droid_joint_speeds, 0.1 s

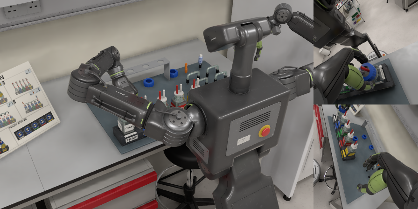R joints 68 94 -32 127 118 -79 -6, 310 -300 284, 1 0 -100, 69 72 1, 52, tips 15 13 125, 24 80 125, 6 80 126, -10 40 65, -21 39 59. L joints 111 41 -117 89 134 -103 -127, 397 236 152, -1 3 -100, 99 16 0, 61, tips 15 -9 124, 23 -84 126, 6 -85 125, -10 -41 64, -22 -39 59. Torso joints 461. Base. Camera -669 663 1038, 70 -38 -60, -49 -87 -2

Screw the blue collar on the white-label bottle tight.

[0.00, 0.00, -0.01, 0.00, 0.00, 0.01, 0.00, 0.46, 0.000, 0.000, 0.000, 0.000, 0.000, 0.000, 0.000, 0.000, 0.000, 0.000, 0.000, 0.000, 0.000, 0.000, 0.000, 0.21, 0.58, -0.18, 0.26, 0.33, 0.94, 1.53, 0.37, 0.000, 0.000, 0.000, 0.000, 0.000, 0.000, 0.000, 0.000, 0.000, 0.000, -0.001, 0.013, 0.000, 0.000, 0.000, 0.002, 0.000, 0.000, 0.00]
